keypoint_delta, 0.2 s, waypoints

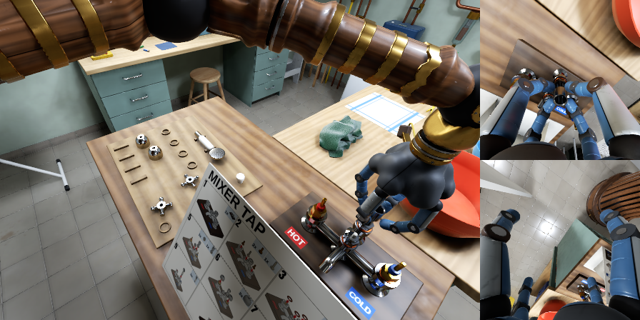R 298 246 -368, 0 100 0, -41 0 91, 195, tips 0 -110 179, 109 0 179, 0 109 179, -109 0 179. L 316 421 264, 0 100 1, 90 -1 45, 34, tips 0 27 179, 27 -1 178, 0 -27 179, -27 0 179. Base. Camera 569, 3 71 70, 100 -4 0

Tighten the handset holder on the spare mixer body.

R500500500500501500501500500m500500500 L501500500488500520509500480t500500500i500500500m500500500r500500500 B500500500
